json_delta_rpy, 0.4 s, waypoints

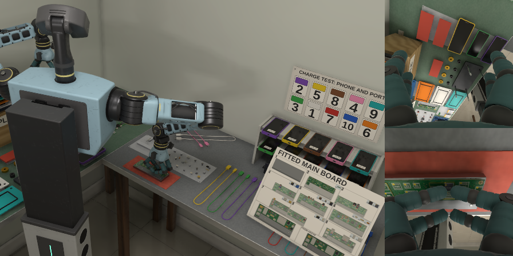R 294 -250 864, -13 5 -99, -35 -94 0, 3, tips 19 -10 109, 19 10 109, -19 9 108, -19 -9 108. L 418 320 1177, 0 0 -100, 0 -100 0, 112, tips 19 66 131, 19 -66 131, -19 -66 131, -19 66 131. Base. Camera -1015 -670 1982, 83 18 -53, 25 -96 7

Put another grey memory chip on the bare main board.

{"right": {"position": {"x": 3.3, "y": -4.8, "z": 12.0}, "rotation": {"roll": 0.3, "pitch": 0.7, "yaw": -3.6}, "thumb": {"thumb_x": 0.0, "thumb_y": 0.3, "thumb_z": 0.0}, "index": {"index_x": 0.0, "index_y": -0.1, "index_z": -0.1}, "middle": {"middle_x": 0.0, "middle_y": 1.0, "middle_z": 0.0}, "ring": {"ring_x": 0.0, "ring_y": 0.2, "ring_z": -0.1}}, "base": {"forward": 0.0, "left": 0.1, "turn_left": 0.0}}
